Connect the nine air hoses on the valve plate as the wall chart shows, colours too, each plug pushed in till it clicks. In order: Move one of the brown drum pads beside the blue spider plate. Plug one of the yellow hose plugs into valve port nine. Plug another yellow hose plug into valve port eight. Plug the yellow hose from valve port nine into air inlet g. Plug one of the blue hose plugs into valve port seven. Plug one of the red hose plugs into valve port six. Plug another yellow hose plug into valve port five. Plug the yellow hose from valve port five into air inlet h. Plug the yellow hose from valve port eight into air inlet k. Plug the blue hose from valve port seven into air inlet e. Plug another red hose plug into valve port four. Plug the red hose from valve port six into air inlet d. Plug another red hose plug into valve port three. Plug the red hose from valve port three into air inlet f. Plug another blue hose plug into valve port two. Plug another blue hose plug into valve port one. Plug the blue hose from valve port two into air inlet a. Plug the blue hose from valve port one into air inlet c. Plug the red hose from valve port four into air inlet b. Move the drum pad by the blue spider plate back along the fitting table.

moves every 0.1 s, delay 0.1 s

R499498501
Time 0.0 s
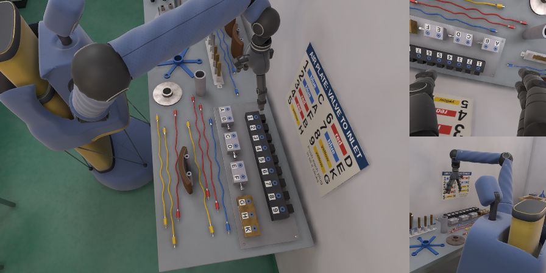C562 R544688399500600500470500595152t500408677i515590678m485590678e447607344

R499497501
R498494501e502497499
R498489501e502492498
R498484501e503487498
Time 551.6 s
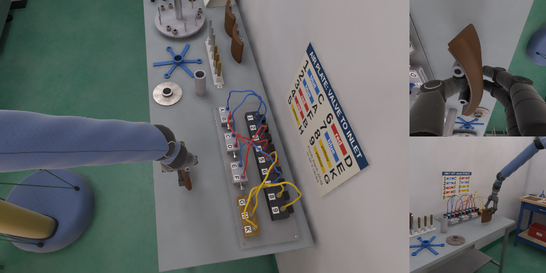C562 R478730340495596529401500485011t500483675i515516678m485516677e410565283

R499508501e506514505
R499506500
R499505500
R499503500
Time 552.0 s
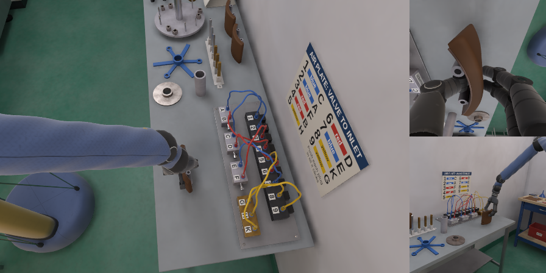C562 R479735339495596529401500485011t500483675i515516678m485516677e411569283

R499503501
R499502501
R499501501
hold
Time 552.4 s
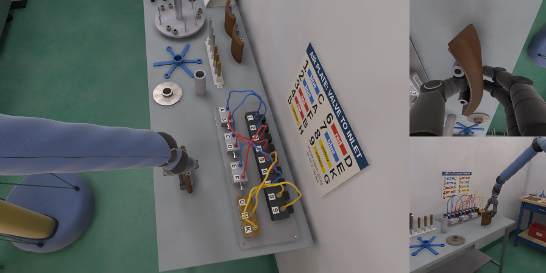C562 R479738339496596529401500485011t500483675i515516678m485516677e412570284

hold
R498498500
hold
hold
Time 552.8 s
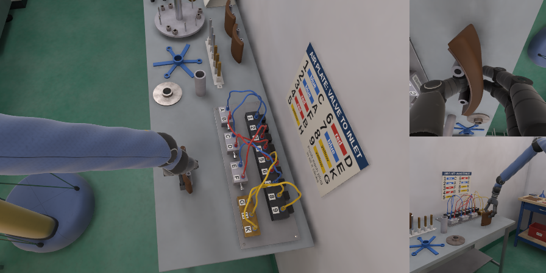C562 R478738339496596529401500485011t500483675i515516678m485516677e412570284

hold
R499498501
R499499502
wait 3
R499499500
R499500500
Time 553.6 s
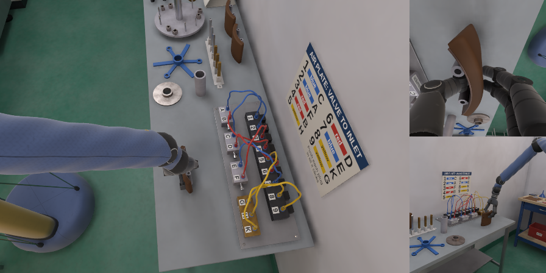C562 R479739340496596529401500485011t500483675i515516678m485516677e413570285

hold
hold
R499500501
R499501501
hold
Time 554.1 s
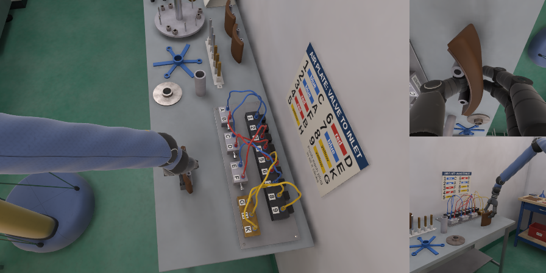C562 R479739340496596529401500485011t500483675i515516678m485516677e413571285

hold
R499499500
Rt500515494i500487495m500488496
Rt500505498i500495498m500496498
Rt500499500i500501500m500501500
Rt500498500i500502500m500502500
Rt500497500i500503500m500503500
Rt500496500i500504500m500504500
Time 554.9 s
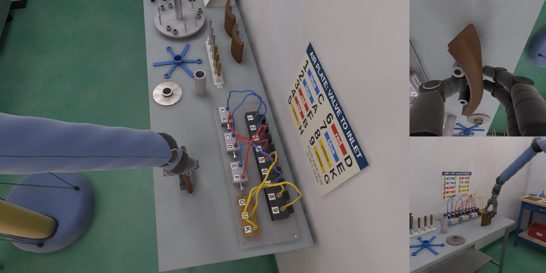C562 R479739340496596529401500485016t500480676i515518678m485518678e413571285

Rt500489500i500511500m500510500
R498498501m500510500
hold
Rt500498500
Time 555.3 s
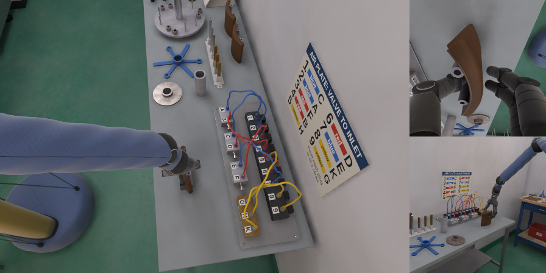C562 R479739340496596529401500485034t500470676i515528678m485527677e413571285

R499498501t500499501m500501501
R499493501
R499486500
R499477499
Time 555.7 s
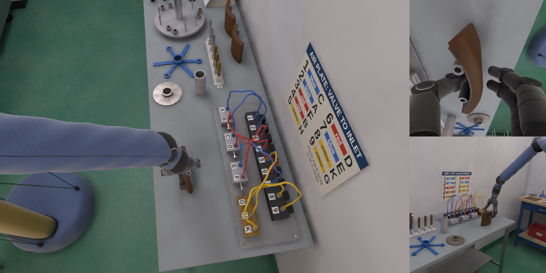C562 R479737340496596529401500485038t500469677i515529678m485529678e412570285

R499469499
R500462497e491484492
R499456494e489483490
R496453489
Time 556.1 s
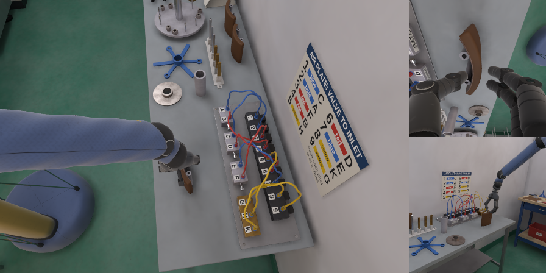C562 R479723338496596529401501485038t500469677i515529678m485529678e408562281

R492453485
R489459484
R487466485
R489476489
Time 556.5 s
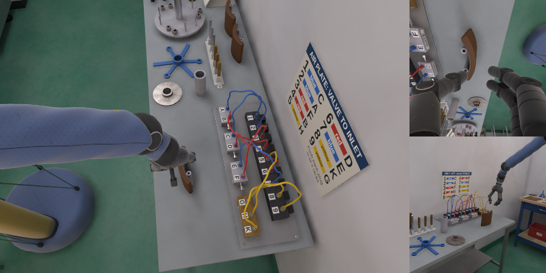C562 R475704332496596529401501485038t500469677i515529678m485529678e399548274

R492485492
R496493497
hold
hold
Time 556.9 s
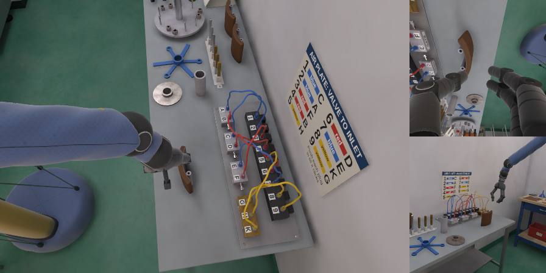C562 R473699329496596529401500485038t500469677i515529678m485529678e394543272

hold
hold
hold
hold
